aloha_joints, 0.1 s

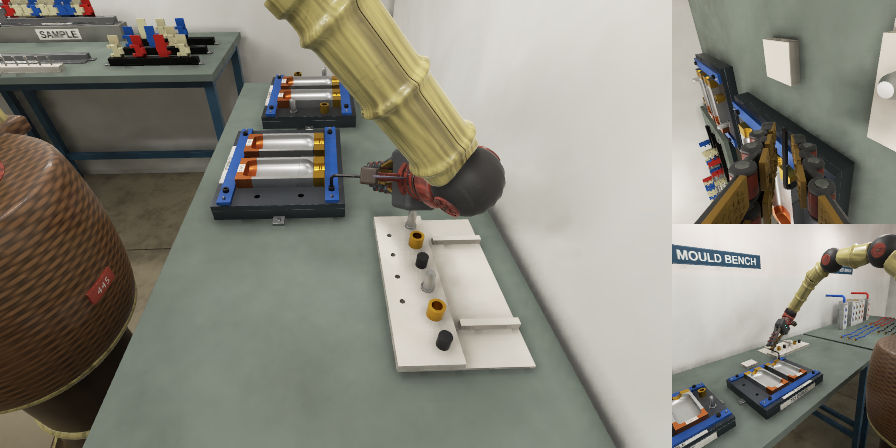R joints -2 52 28 58 53 80 -40, 654 238 95, -34 78 -52, 3 -55 -84, 14. Torso joints 320. Camera 629 -334 481, -7 74 -67, 100 9 -1
[-0.030, 0.916, 0.482, 1.009, 0.931, 1.393, -0.699, 0.11, 0.320]

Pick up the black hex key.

[-0.073, 0.799, 0.509, 1.099, 0.842, 1.246, -0.625, 0.11, 0.320]
